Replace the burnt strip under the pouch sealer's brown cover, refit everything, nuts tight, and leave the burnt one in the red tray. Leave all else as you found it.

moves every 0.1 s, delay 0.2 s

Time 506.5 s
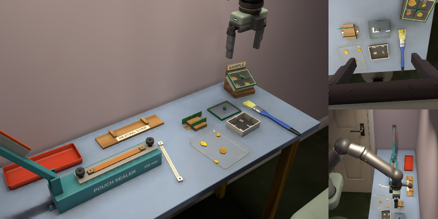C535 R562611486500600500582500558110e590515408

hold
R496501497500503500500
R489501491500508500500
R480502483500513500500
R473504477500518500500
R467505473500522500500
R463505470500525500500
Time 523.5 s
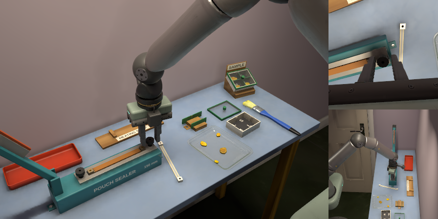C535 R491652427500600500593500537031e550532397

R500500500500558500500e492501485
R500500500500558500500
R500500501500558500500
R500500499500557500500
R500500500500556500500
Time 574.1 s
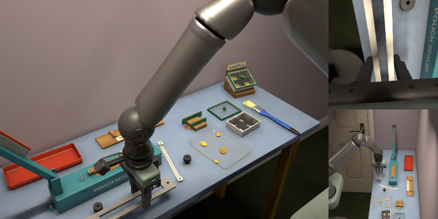C535 R486665386500600500443500582040e544536394

R500507501500501500500
hold
R500500500500500500500
hold
R500501500500500500516
hold
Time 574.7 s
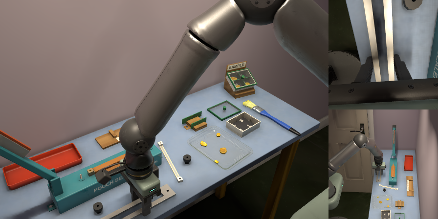C535 R486670386500600500443500583040e541540394

hold
hold
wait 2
R500491500
R500480500
R501467500
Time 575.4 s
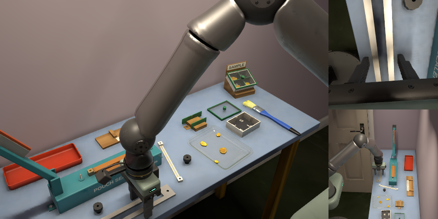C535 R486670386500600500443500583056e541540394

R499459502500500500496
R493459511
R486467522500500500491
R479482533
R475494541500500500494
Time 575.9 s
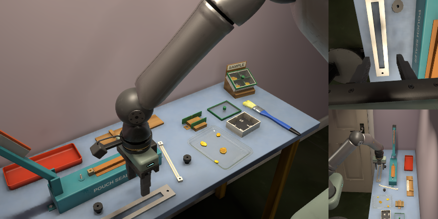C535 R484651389500600500444499583043e549531394

R475500542
R477501538
R483504527500500500500
R490506517
R496504507
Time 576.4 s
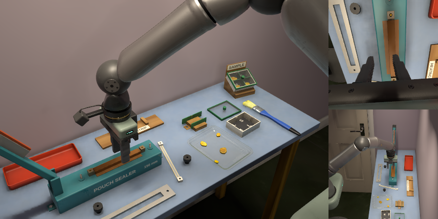C535 R472648410500600500444500583037e547539403

R499501502500500500497
hold
hold
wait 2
R498508499500500500497
R497515498
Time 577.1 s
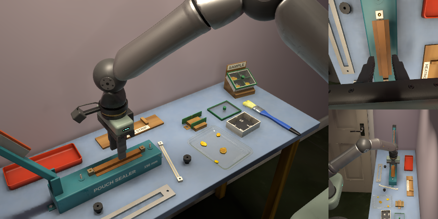C535 R470649413500600500443500582034e546542405

R498518498
R499515499e497509504
R500509500
hold
R500500500501500500497
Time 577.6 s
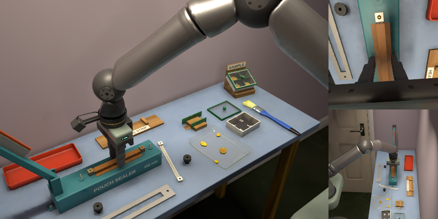C535 R469656412500600500443501582031e543547406

R500500500
R500500500500500500497
hold
R500500500500500500497
hold
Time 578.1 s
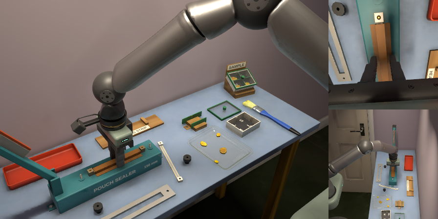C535 R469657412500600500443500582025e543547406

R500500500500500500497
R500500500
R500500500500500500497
hold
R500500500500500500497
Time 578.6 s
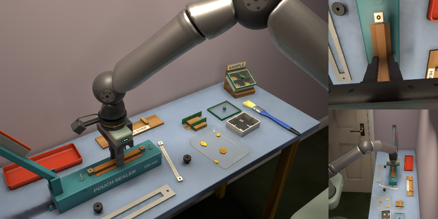C535 R469657412500600500443500582019e543547406

hold
R500500500500500500497
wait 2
R500491500
R500482499
R502476497
R506477494
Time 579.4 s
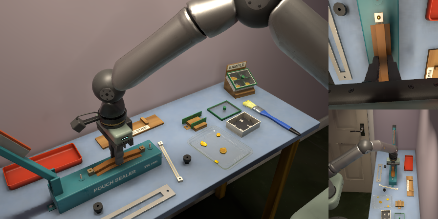C535 R469654412500600500443500582015e544546406

R515484481
R524497469
R524516469
R519531477
R510538488499500500500
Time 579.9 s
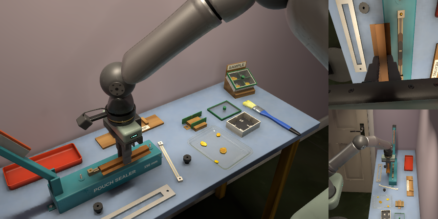C535 R477648402500600501443499582015e549536402

R503536496
R500528500
R500520500
R500515500
R500513500
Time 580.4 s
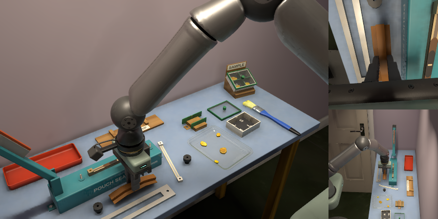C535 R480665398500600500443500582015e544541401

R500508500
hold
hold
R500500501500500500513
hold
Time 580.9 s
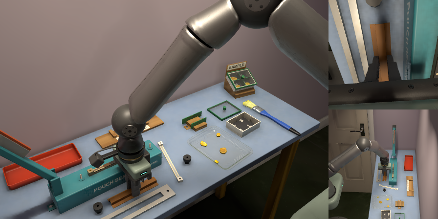C535 R480670398500600500443500582015e542545401

R500500500
hold
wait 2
R500492500
R500483500
R500473500
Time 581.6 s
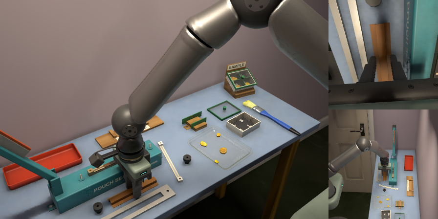C535 R480670398500600500443500582028e542545401

R500466502
R501461510498500503500
R503463520496500506500
R505475531493500509500
R506488538491500511500
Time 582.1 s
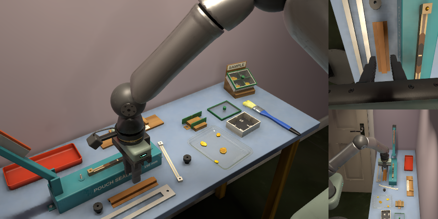C535 R480654399498600499443500582028e549535401

R506496540492500511500
R506499534493500510500
R504500525494500508500
R503500518496500506500
R501500509
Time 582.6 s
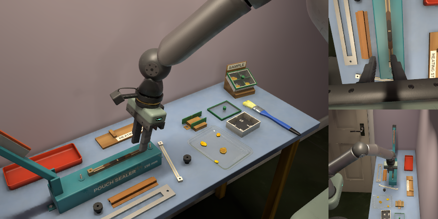C535 R484647418479597486443500582028e567534418

hold
hold
hold
R500505500
R500511499
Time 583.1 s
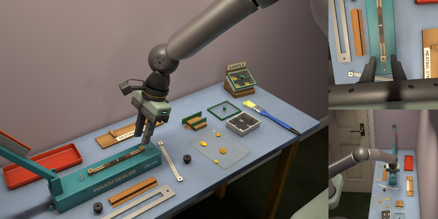C535 R485647423474595482443500582028e571536423

R500514499
R500514500500500500497
R501513500
R501511500
R500506500
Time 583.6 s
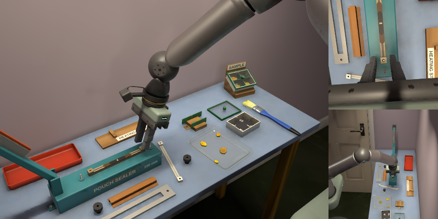C535 R485651423474595482443500582025e569539424

hold
R500500500
R500500500500500500482
hold
hold
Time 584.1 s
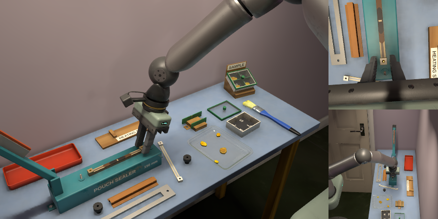C535 R485655423474595483443500582025e568541425

hold
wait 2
R500491500
R498483500
R488482501
R475487503500501500500
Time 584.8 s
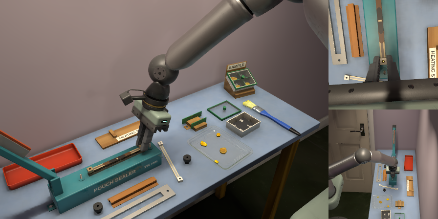C535 R485654423474595482443500582013e569540425

R462493503
R453497504500502500500
R449500504
R448500504500502500500
R448500505500502501500
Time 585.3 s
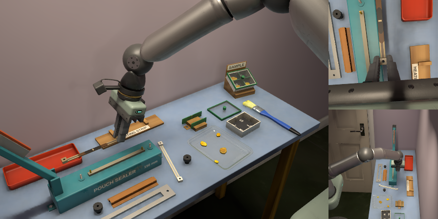C535 R466648425475595483445500584013e560545422

R450501505500502501500
R453502504
R456503504501501501500
R466511503501502501500
R479524502
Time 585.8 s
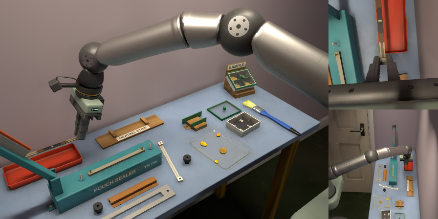C535 R442648427474595483447501585013e540566415

R489529502
R496524501
R499513501
R500505501
hold
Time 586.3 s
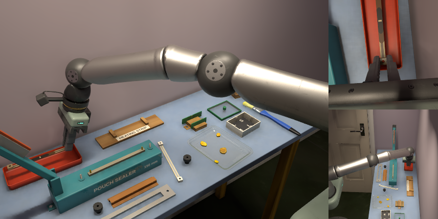C535 R431660428473595484449500586013e530586407

hold
hold
R500505500
R500510500
R500514500
R500514500
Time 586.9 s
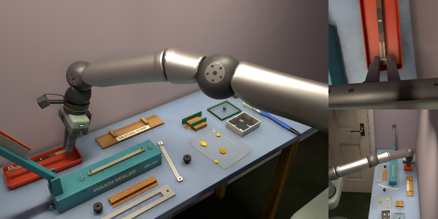C535 R431662428473595484449500586013e530587407

R500513500
R500511500
R500506500
hold
hold
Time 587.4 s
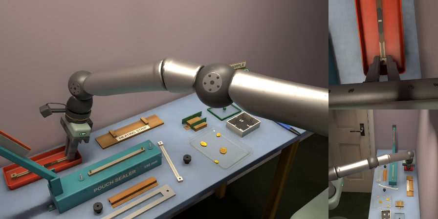C535 R431668429473595484449500586013e529593406

hold
R500500500500500500510
R500500500500500500507
hold
hold
hold
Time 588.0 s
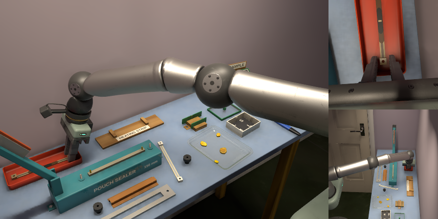C535 R431669429473595484449500586020e529593406

hold
R500492500
R500482500
R502469500500501499500
R507463498499504498500
R518465496498511497500e518448516
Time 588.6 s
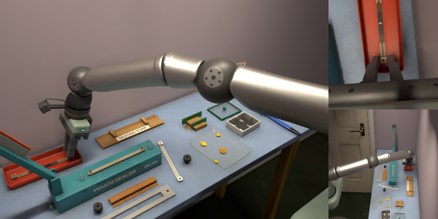C535 R431663429473595484449500586020e530590407

R531473493497519494504e525441517
R541484490497524492500
R547495488497527491505
R550500488496530491500
R551501488497531492500
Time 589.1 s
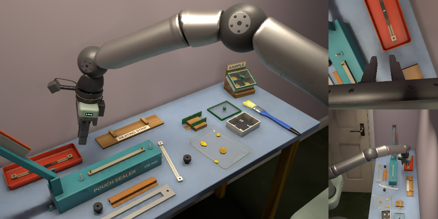C535 R446649425478597488479507597025e540562413

R551501488498530492500
R551501487498530492504
R550501487498531492500
R550500487499531493500
R550500487500531493500
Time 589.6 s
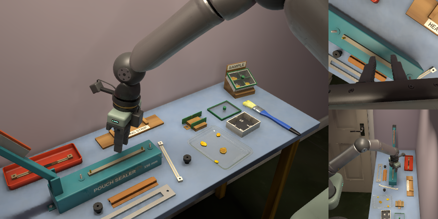C535 R474649418486599494537511592029e551538407

R550500488500531493504
R549502488501530494500
R547505488501529495500
R539514490501524496500
R528525494501517497500
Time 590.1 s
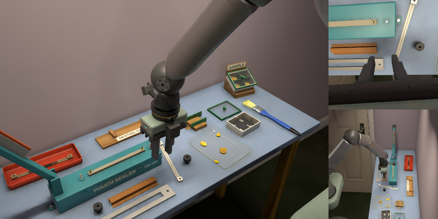C535 R501650411495600500583504555033e558522393

R515527496501509498500
R506521498
R501512500500501499500
hold
hold
